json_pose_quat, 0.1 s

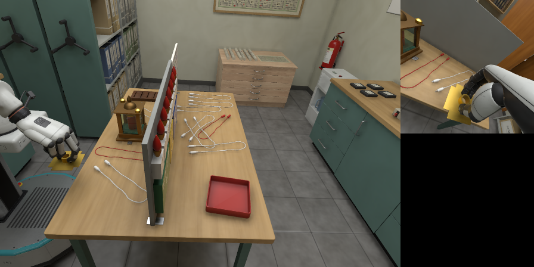R 528 -302 148, 4 3 -100, 99 -12 4, 24, tips 22 41 177, 33 87 178, 9 86 178, -14 61 80, -31 59 72. Base. Camera 993 -990 753, 5 82 -57, 100 -2 6
{"arm": {"position": [0.528, -0.302, 0.148], "rotation": [0.004, 0.749, 0.662, 0.024], "gripper": 0.024, "thumb": [0.022, 0.041, 0.177], "index": [0.033, 0.087, 0.178], "middle": [0.009, 0.086, 0.178], "ring": [-0.014, 0.061, 0.080], "little": [-0.031, 0.059, 0.072]}, "base": [0.000, 0.000, 0.000]}

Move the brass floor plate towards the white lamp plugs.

{"arm": {"position": [0.557, -0.315, 0.105], "rotation": [0.012, 0.754, 0.656, 0.026], "gripper": 0.009, "thumb": [0.024, 0.066, 0.170], "index": [0.031, 0.073, 0.173], "middle": [0.008, 0.076, 0.173], "ring": [-0.014, 0.062, 0.079]}}
